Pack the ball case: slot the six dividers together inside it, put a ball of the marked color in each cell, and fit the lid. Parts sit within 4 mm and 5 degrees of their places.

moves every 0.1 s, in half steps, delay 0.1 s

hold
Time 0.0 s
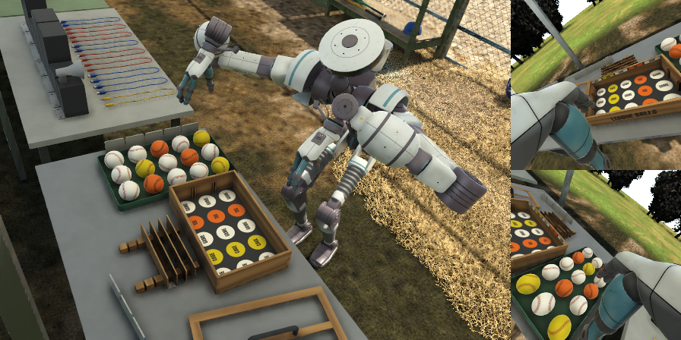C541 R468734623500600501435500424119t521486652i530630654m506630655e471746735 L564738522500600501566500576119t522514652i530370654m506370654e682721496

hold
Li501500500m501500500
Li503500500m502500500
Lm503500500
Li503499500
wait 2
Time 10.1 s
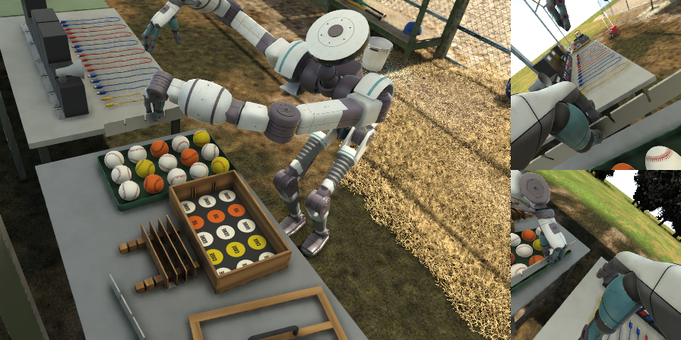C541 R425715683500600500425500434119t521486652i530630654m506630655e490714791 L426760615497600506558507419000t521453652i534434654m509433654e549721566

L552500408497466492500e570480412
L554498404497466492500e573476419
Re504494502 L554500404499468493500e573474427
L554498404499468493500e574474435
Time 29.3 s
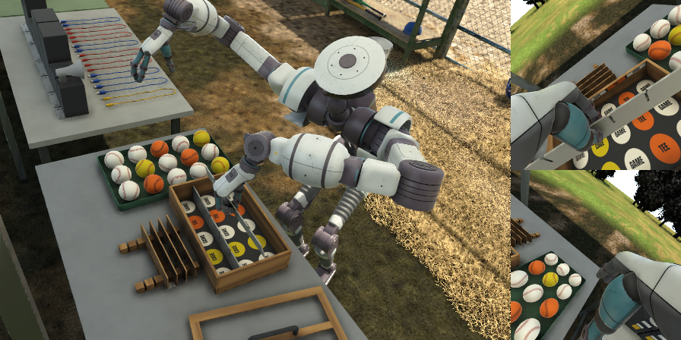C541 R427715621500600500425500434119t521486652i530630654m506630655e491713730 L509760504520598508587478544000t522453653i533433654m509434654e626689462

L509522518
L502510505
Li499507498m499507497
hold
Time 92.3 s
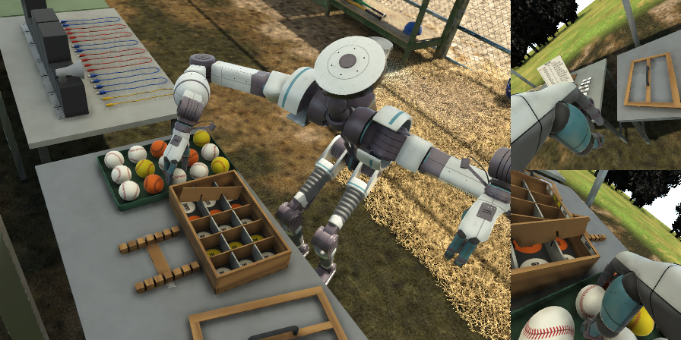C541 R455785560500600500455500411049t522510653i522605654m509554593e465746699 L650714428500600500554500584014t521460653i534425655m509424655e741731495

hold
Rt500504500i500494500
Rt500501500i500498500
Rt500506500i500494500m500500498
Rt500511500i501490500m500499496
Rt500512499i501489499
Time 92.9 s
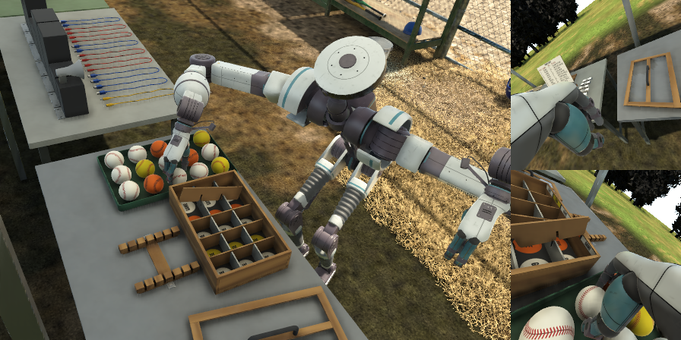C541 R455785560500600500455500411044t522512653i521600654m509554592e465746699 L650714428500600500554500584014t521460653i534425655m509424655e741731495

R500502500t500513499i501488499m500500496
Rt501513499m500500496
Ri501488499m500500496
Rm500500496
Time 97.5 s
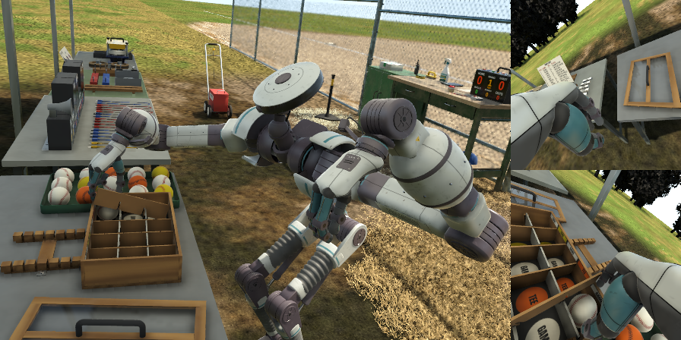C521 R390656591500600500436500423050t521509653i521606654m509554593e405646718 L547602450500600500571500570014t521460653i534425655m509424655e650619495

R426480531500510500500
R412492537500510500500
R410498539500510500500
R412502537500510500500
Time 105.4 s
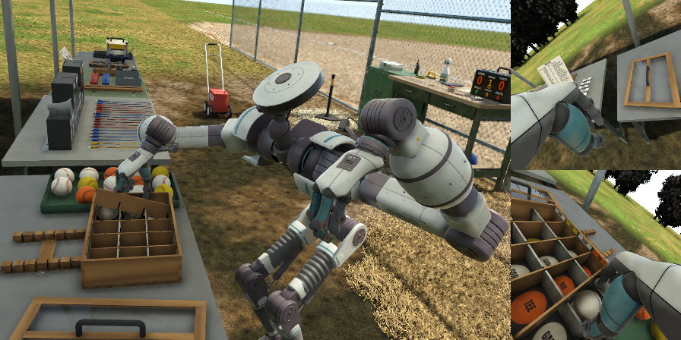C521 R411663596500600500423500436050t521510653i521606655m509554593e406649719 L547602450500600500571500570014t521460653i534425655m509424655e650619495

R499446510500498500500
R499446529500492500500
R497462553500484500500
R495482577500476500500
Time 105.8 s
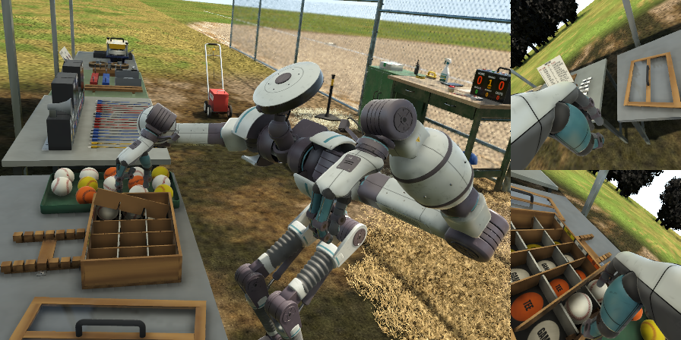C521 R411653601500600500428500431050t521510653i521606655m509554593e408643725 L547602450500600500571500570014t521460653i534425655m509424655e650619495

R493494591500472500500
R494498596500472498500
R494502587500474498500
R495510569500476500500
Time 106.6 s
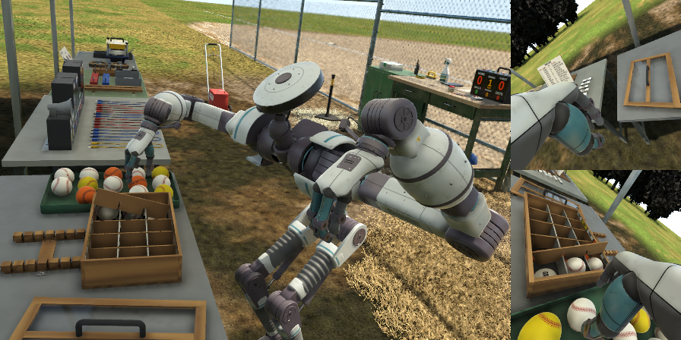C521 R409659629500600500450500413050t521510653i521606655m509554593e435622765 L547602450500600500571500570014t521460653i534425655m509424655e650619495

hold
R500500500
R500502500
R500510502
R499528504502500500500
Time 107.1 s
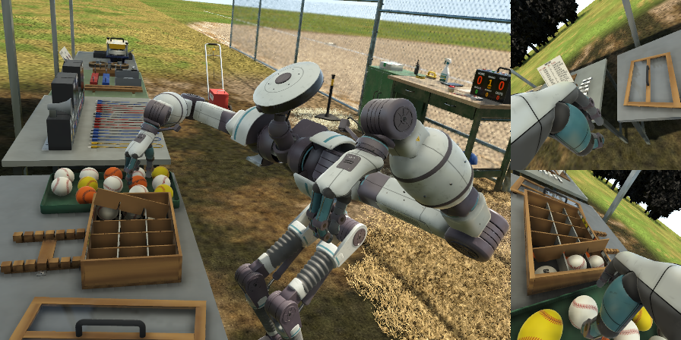C521 R409660629500600500450500413050t521510653i521606655m509554593e435621765 L547602450500600500571500570014t521460653i534425655m509424655e650619495

R497542503
R497546503
R497544503
R500540502
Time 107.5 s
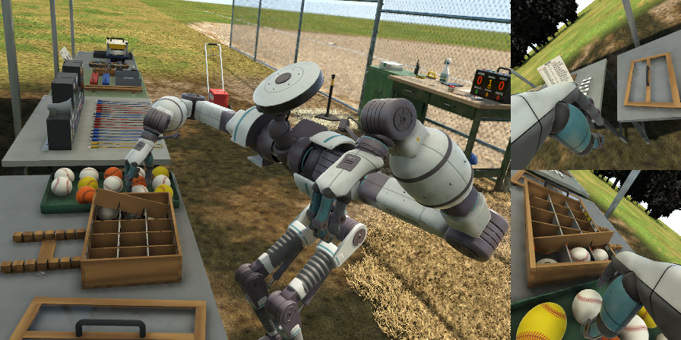C521 R408669630500600501450500413050t521510653i521606655m509554593e436621767 L547602450500600500571500570014t521460653i534425655m509424655e650619495

R500530500
hold
hold
hold
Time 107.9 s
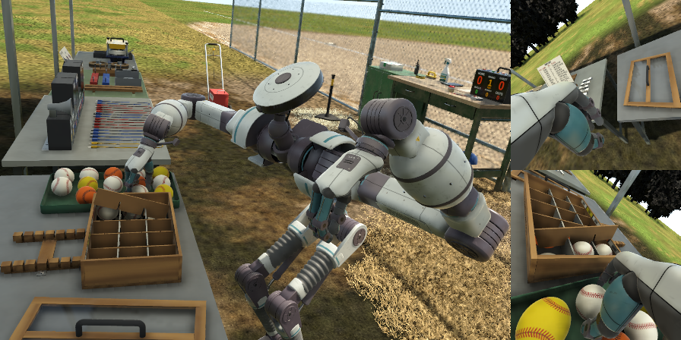C521 R408673630500600500450500413050t521510653i521606655m509554593e437621767 L547602450500600500571500570014t521460653i534425655m509424655e650619495

Rt500503500i500498500
Rt500505500i500496500
Ri500496500
Rt500504500i500495500
Rt500499500i501500500
Rt500504500i501496500m500500499
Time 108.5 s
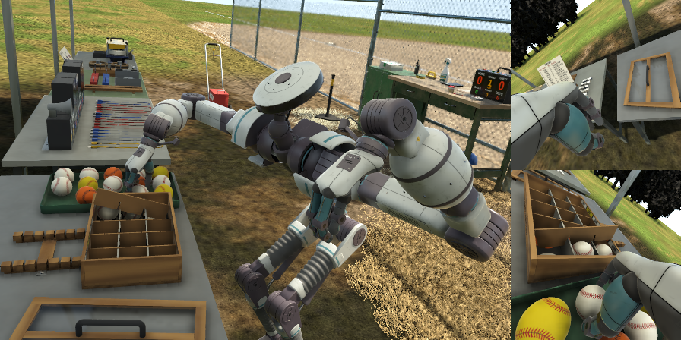C521 R408673630500600500450500413044t522513653i521602655m509554593e437621767 L547602450500600500571500570014t521460653i534425655m509424655e650619495

Rt500509500i501492500m500500496
Rt501512499i501488499
Rm500500496
Rt501512499i501488499m500500496
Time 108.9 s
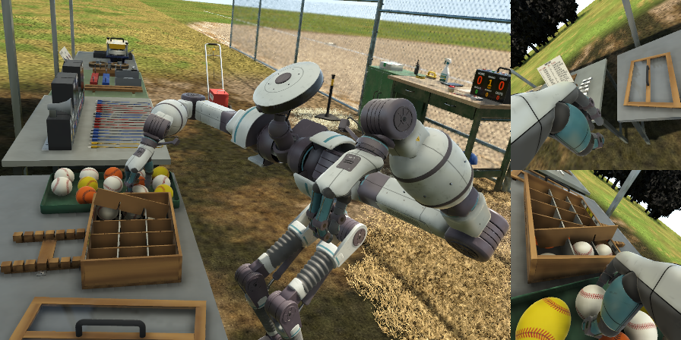C521 R408673630500600500450500413042t522515653i522601655m509554589e437621767 L547602450500600500571500570014t521460653i534425655m509424655e650619495

Ri501488499m500500496
Rt500513499m500500496
Rm500500496
R500486500
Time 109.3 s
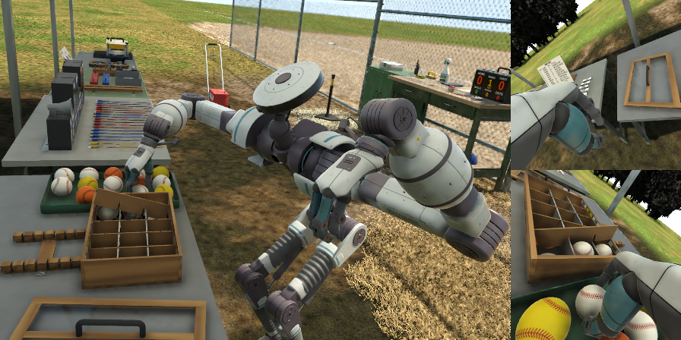C521 R408673630500600500450500413042t522515653i522601655m509554584e437621767 L547602450500600500571500570014t521460653i534425655m509424655e650619495

R500458500m500500496
R502428499
R506404491
R515406483500496498500t501513499m500501498
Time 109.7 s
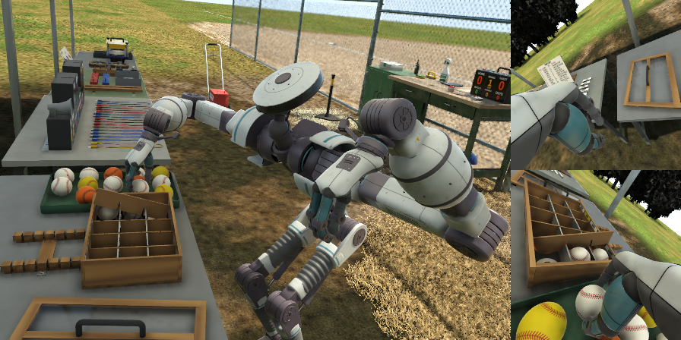C521 R408662629500600500450500413042t521515653i522601655m509554580e435621765 L547602450500600500571500570014t521460653i534425655m509424655e650619495

R522430471500488498500e457532460
R531458458500478500500
R541476446500468500500
R549490438500464500500
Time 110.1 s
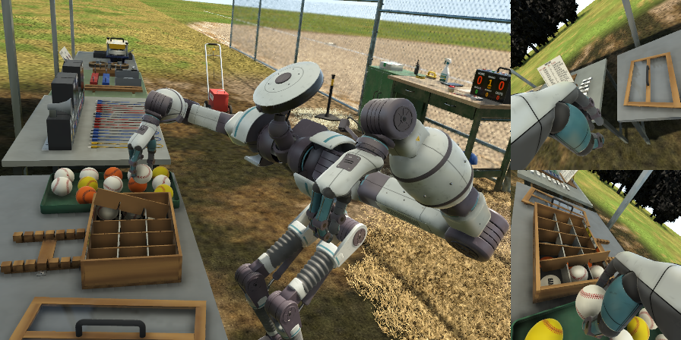C521 R414649622500600500461500408043t521515653i522601655m509555579e425629755 L547602450500600500571500570014t521460653i534425655m509424655e650619495

R553496431500462500500
R552502435500462498500
R543506445500462498500
R534516455500470500500
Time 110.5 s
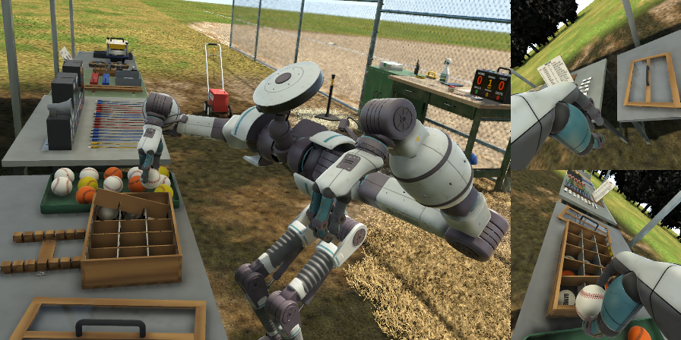C521 R425648609500600500488500401043t521515653i522601655m509555579e413640737 L547602450500600500571500570014t521460653i534425655m509424655e650619495

R530532464500482500500e483524463
R523546475
R512550486
R505542495
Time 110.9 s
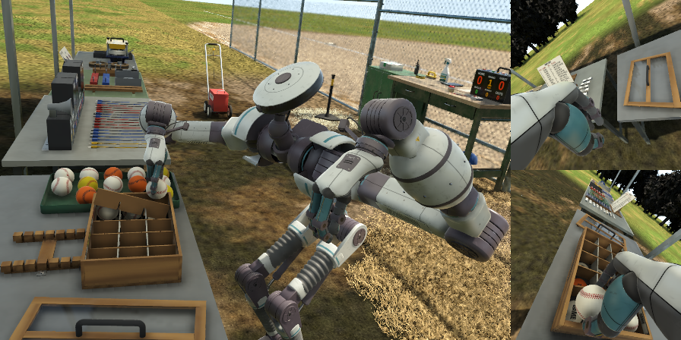C521 R431656602500600501500501400043t521515653i522601655m509555579e411645731 L547602450500600500571500570014t521460653i534425655m509424655e650619495

hold
R500508502
hold
hold
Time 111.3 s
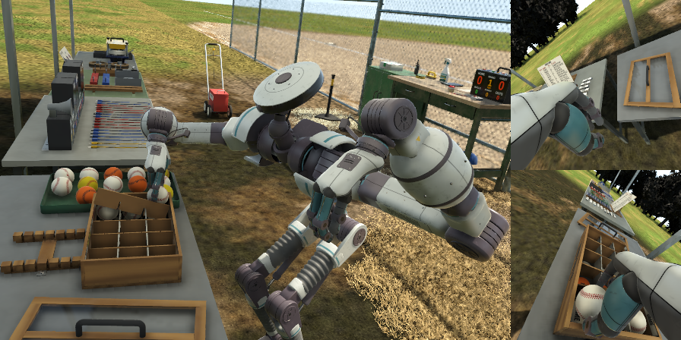C521 R431659601500600499500499400043t521515653i522601654m509555579e412646733 L547602451500600500571500570014t521460653i534425655m509424655e650619495

R498506501502500499500t502513499
hold
hold
R496510499
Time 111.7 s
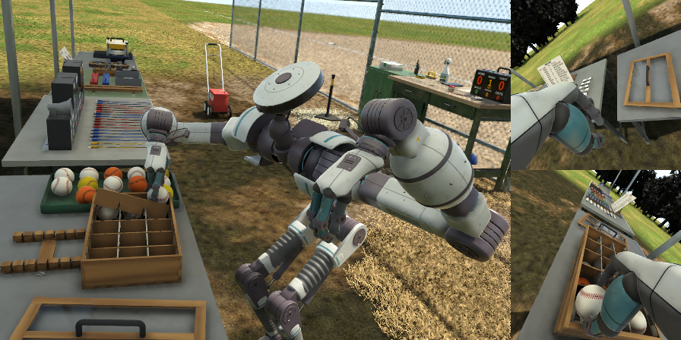C521 R431659601500600499501499400043t522515653i522601654m509555579e412646733 L547602450500600500571500570014t521460653i534425655m509424655e650619495

R496512499t500507500i500494500
Rt500501500i500499500
R496512501t500499500i500501500
Ri500501500
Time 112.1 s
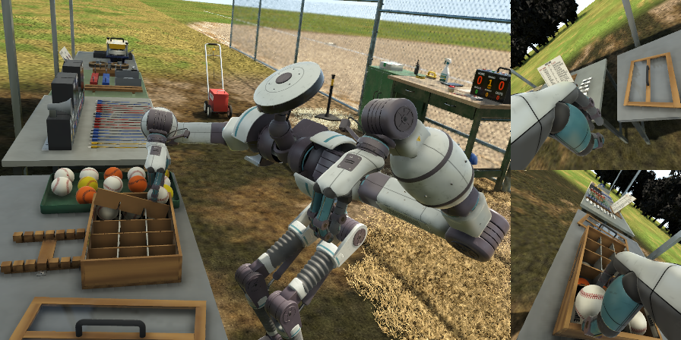C521 R431660601500600498501498400044t522513653i522601654m509555579e413646733 L547602451500600500571500570014t521460653i534425655m509424655e650619495

Ri500502500
Rt500499500i500503500
Rt500496500i500506500
Ri500507501
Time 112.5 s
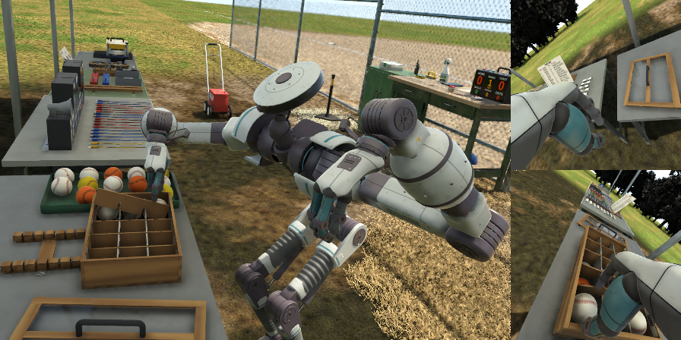C521 R431660601500600498501498400045t522513653i522601654m509555579e413646733 L547602450500600500571500570014t521460653i534425655m509424655e650619495

Ri499507501
Ri499508501
hold
Ri500508500
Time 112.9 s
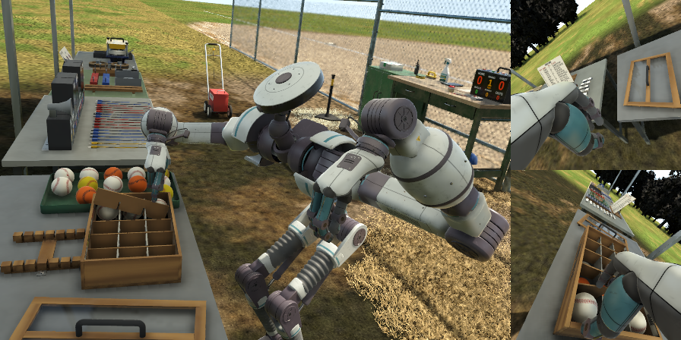C521 R431659601500600498501498400050t522510653i522604655m509555579e413646733 L547602451500600500571500570014t521460653i534425655m509424655e650619495

hold
hold
R497502497i500507499
R499486498i500507499
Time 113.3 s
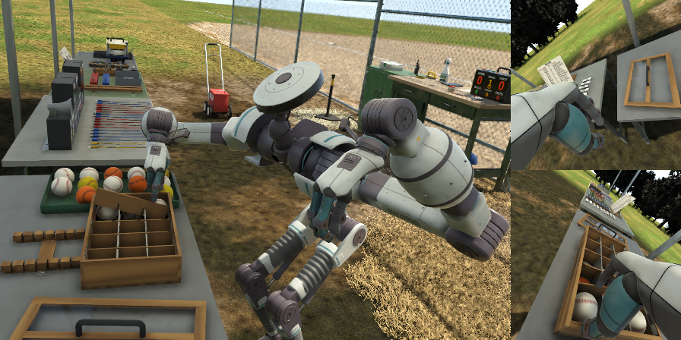C521 R431659601500600498500498400051t522509653i522606655m509555579e412646733 L547602451500600500571500570014t521460653i534425655m509424655e650619495

R499468498i500501500m500499504
R500460500i500496500m500500507
R501470502t499500500m500500507
R500486502i500496500m500500508
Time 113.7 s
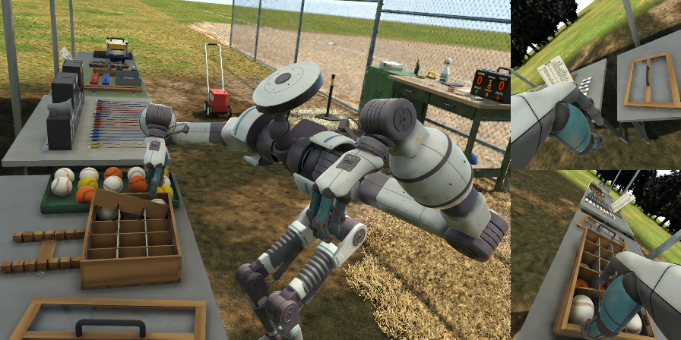C521 R431653601500600500500500400052t522509653i522609654m509555584e410645730 L547602450500600500571500570014t521460653i534425655m509424655e650619495

Rm500500507
Rm500500506
hold
Re500488506
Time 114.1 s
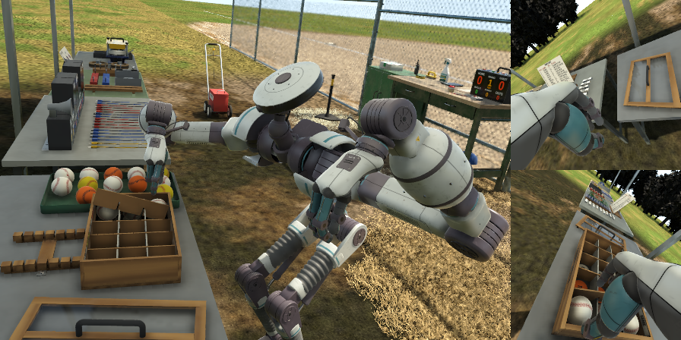C521 R431653601500600500500500400051t521509653i522606654m509555592e410645729 L547602450500600500571500570014t521460653i534425655m509424655e650619495

Re501472513
Re502464517
Re502464515
Re503464513
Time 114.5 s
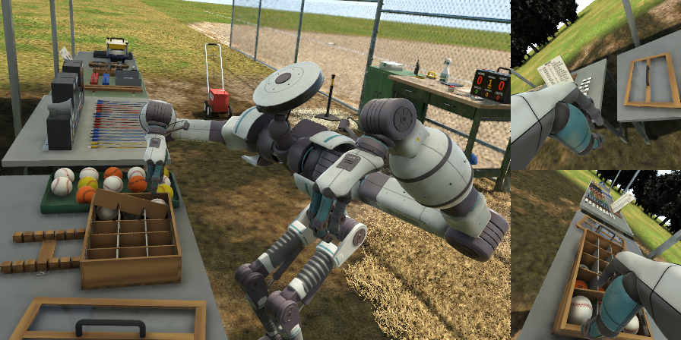C521 R431653601500600500500500400051t521509653i522606654m509555592e410638732 L547602450500600500571500570014t521460653i534425655m509424655e650619495

R500500500e503466513
Re503470511
hold
hold
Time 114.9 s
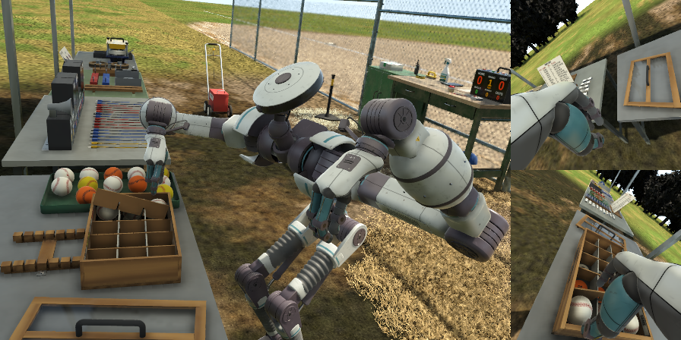C521 R431653601500600500500500400051t521509653i522606654m509555592e411632734 L547602450500600500571500570014t521460653i534425655m509424655e650619495

hold
R469500507500510500500
R438500515500518500500
R418498522500524500500
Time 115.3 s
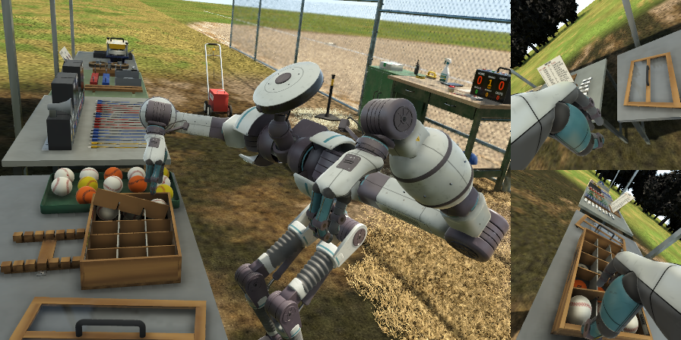C521 R426653602500600500495500400051t521509653i522606654m509555592e412632737 L547602450500600500571500570014t521460653i534425655m509424655e650619495

R407498524500528500500
R401500524500530502500e517486529
R401500524500530502500
R400498526500530502500
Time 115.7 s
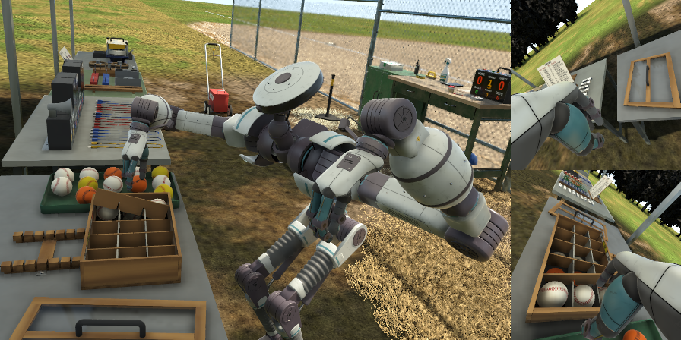C521 R406652607500600500475500403051t521509653i522606654m509555592e416630743 L547602450500600500571500570014t521460653i534425655m509424655e650619495

R400500526500530502500
R401500524500530502500
R401500522500530502500
R405500523500530502500
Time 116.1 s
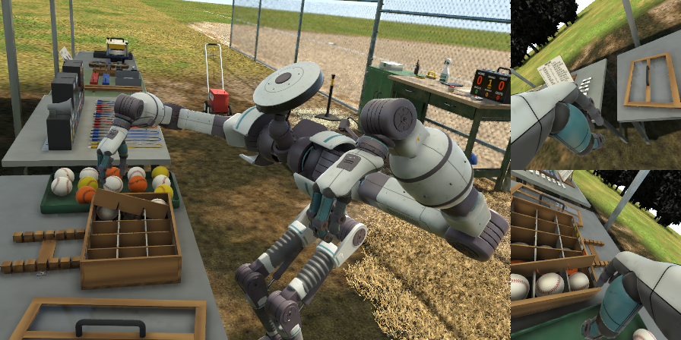C521 R385652612501600500454500411051t521509653i522606654m509555592e417630744 L547602450500600500571500570014t521460653i534425655m509424655e650619495

R414500521501528502500
R434506516501522502500
R452516510500518502500
R469532507
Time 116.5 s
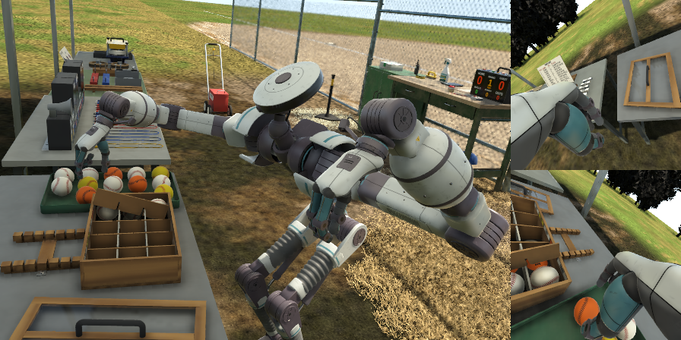C521 R368653616501600500438500421051t521509653i522606654m509555592e416631743 L547602450500600500571500570014t521460653i534425655m509424655e650619495

R483540504
R491528502
R498510500
hold
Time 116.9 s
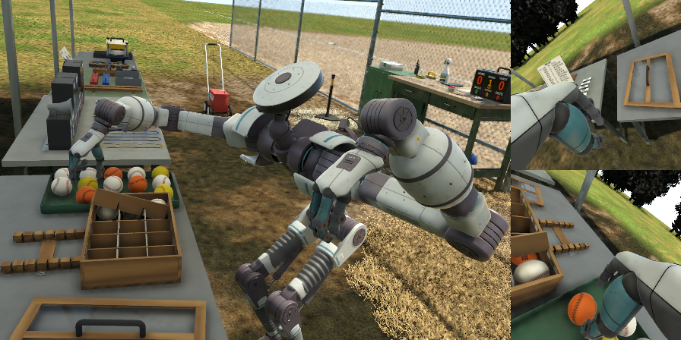C521 R364659617500600499436500423051t521509653i522606654m509555592e417632744 L547602450500600500571500570014t521460653i534425655m509424655e650619495

hold
R500520498e501496502
R501538496502500500500
R501546496
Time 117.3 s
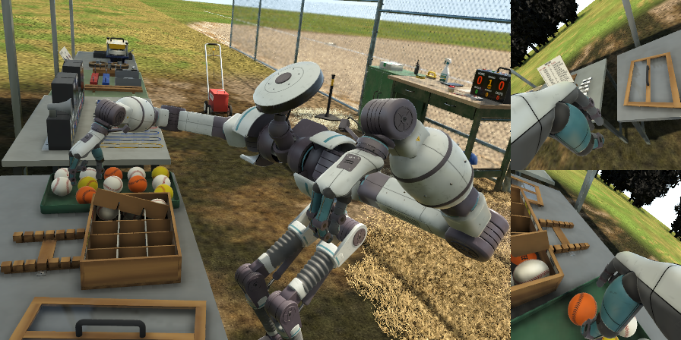C521 R364662616500600500436500423051t521509653i522606654m509555592e417632744 L547602450500600500571500570014t521460653i534425655m509424655e650619495

R501546496
R500540498
R500532500
R500520500
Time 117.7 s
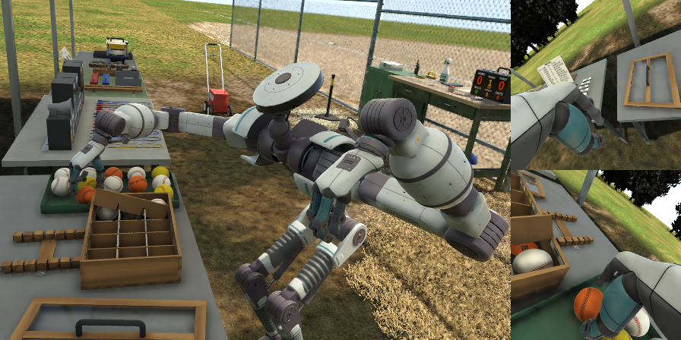C521 R364671616500600500436500423051t521509653i522606654m509555592e417634745 L547602450500600500571500570014t521460653i534425655m509424655e650619495

hold
hold
Rt500501500i500498500
Rt500504500i500494500
hold
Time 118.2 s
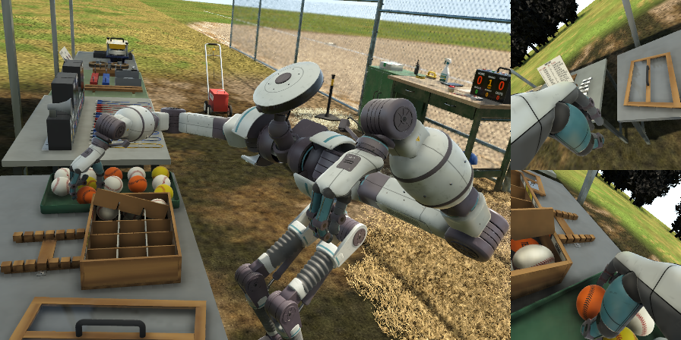C521 R364673616500600500436500423049t521510653i522604654m509555592e417634745 L547602450500600500571500570014t521460653i534425655m509424655e650619495

Rt500504500i500495500
Rt500499500i500499500
Rt500504500i500495500m500500499
Rt501509500i501491500m500499496
Rt501513499i501488499
Rm500500496
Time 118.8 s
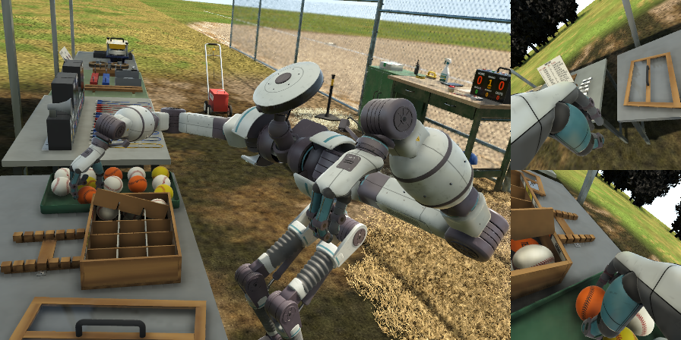C521 R364673616500600500436500423044t522513653i522600655m509554590e417634745 L547602450500600500571500570014t521460653i534425655m509424655e650619495

Rt500513499i501488499m500500496
Rm500500496
Rm500500496
Ri501487499m500500496
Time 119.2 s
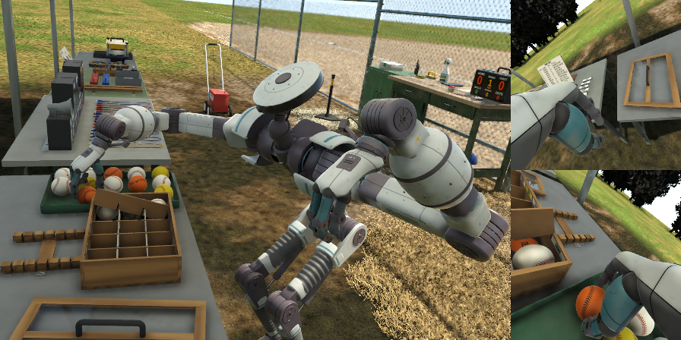C521 R364673616500600500436500423043t521514653i522599654m509554585e417634745 L547602450500600500571500570014t521460653i534425655m509424655e650619495

R500496500
R500474500m500500496
R500446500
R503418497
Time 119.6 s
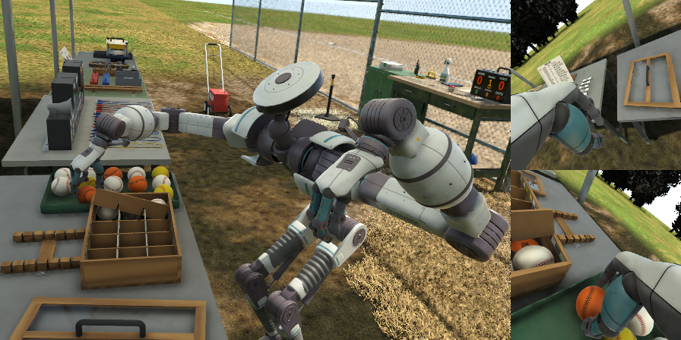C521 R364669616500600500436500423043t521513653i521599654m509554581e417633744 L547602450500600500571500570014t521460653i534425655m509424655e650619495

R507406489m500502498
R517416473500496500500
R529438458500490500500e476490465
R540464442500480500500e471496451
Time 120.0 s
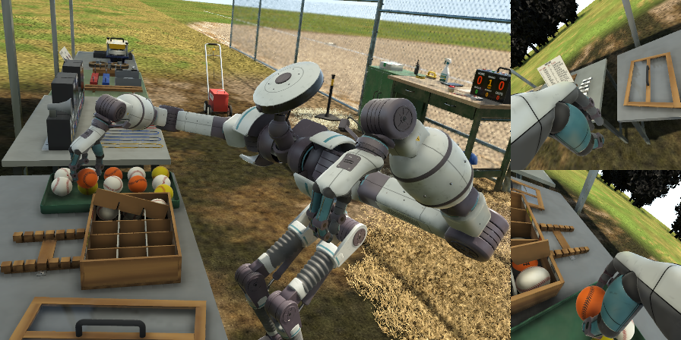C521 R367652612500600500438500422044t521513653i521599654m509556578e413631738 L547602450500600500571500570014t521460653i534425655m509424655e650619495

R549482428500472500500e470506447
R556494419500470498500e468510438
R559498416500472498500
R559500414500472500500
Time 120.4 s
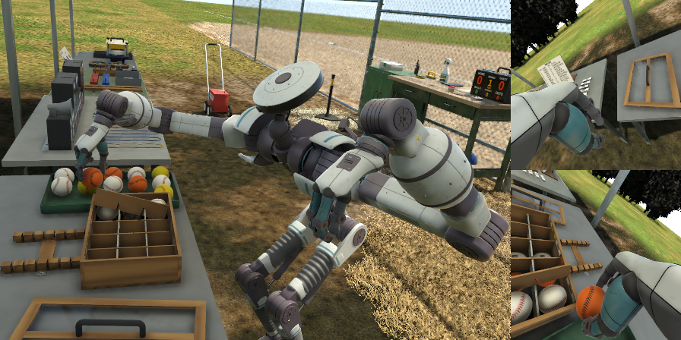C521 R378648596500600500454500411044t521513653i521599654m509556578e406632725 L547602450500600500571500570014t521460653i534425655m509424655e650618495

R559500416500472500500
R556502419498472500500
R552506425498472500500
R544522435498478500500t504518500i501497500e485512447
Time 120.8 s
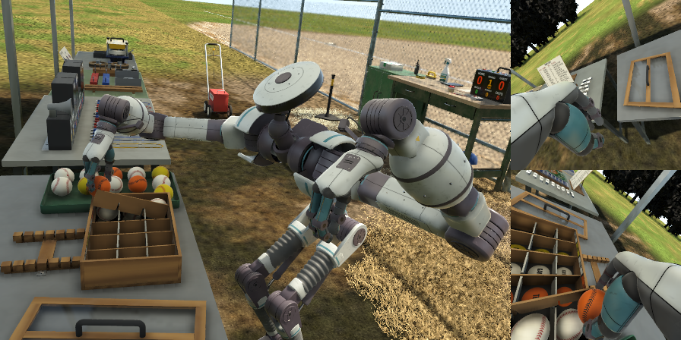C521 R390648580499600500474500403040t519513653i522592654m509556578e400636709 L547601451500600499571500570014t521460653i534425655m509424655e650618495

R531540452500486498500t502511499i501493499m500499501
R517550473t501509499i501492499
R509546490t500496501i500501501m500498515
R497488505500500500500i499501502
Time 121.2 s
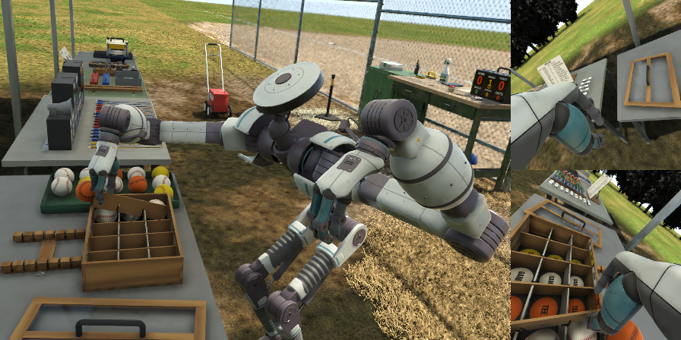C521 R397656571500600501483501401024t519524653i523582653m509555579e400639704 L547602450500600500571500570014t521460653i534425655m509424655e650619495

Ri500501501
Rt501500500i500496500
Ri500495500
Ri500496500
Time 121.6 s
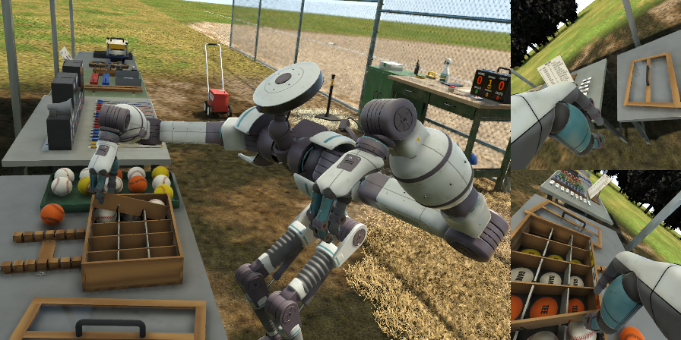C521 R396653571500600501484501401026t521522654i523583655m509554593e399638704 L547602450500600500571500570014t521460653i534425655m509424655e650619495

Ri500496500
Ri500495500
hold
Ri501495500
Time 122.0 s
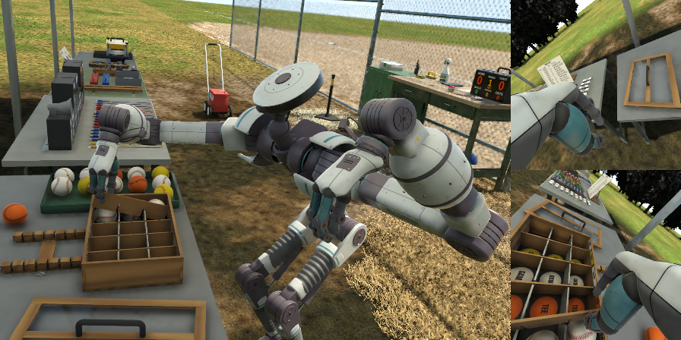C521 R396653571500600501483501401023t521522653i523578655m509554593e399638704 L547602450500600500571500570014t521460653i534425655m509424655e650619495

R500500500i501495500
Ri501495500
Ri500495500
Ri500495500
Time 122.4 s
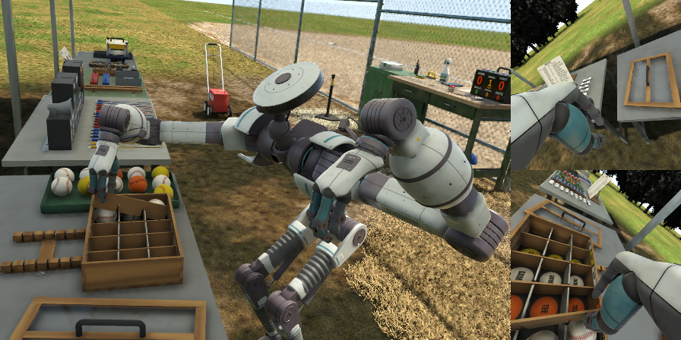C521 R396653571500600501483501401020t521522653i524572655m509554593e399638704 L547602450500600500571500570014t521460653i534425655m509424655e650619495

Ri500495500
Ri501495500
Rt501508499i501496498m500500499
Rt500505500i500498500m499500500
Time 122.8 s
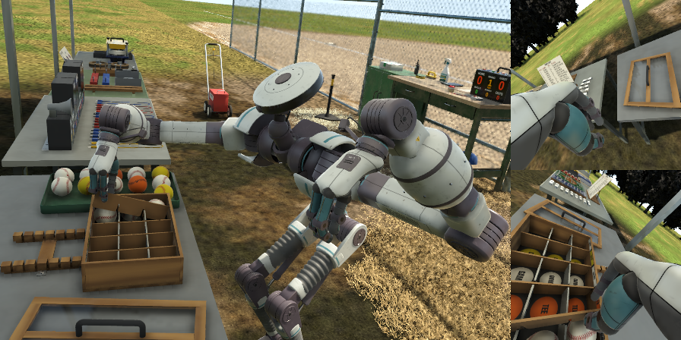C521 R396653571500600501483501401017t521522653i525567655m509554593e399638704 L547602450500600500571500570014t521460653i534425655m509424655e650619495

hold
Rt500507499i500496499m500500499
Rt501511498i502491496m501500496
Rt501514498i502489496
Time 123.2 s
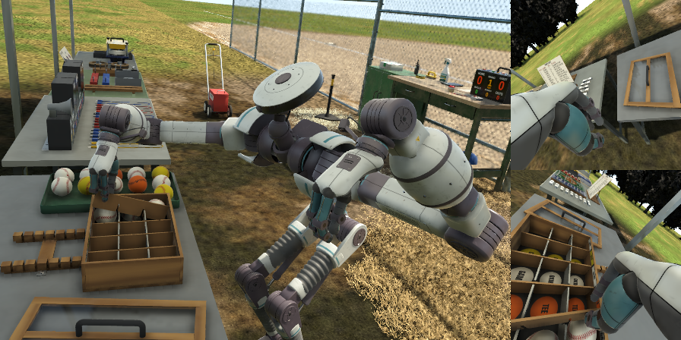C521 R396653571500600501483501401012t521526653i525562654m508554592e399638704 L547602450500600500571500570014t521460653i534425655m509424655e650619495

Rm500500496
Rt501513498i501495499m500500496
Rt501513498m500500496
Rt501513498i500497499m500500496
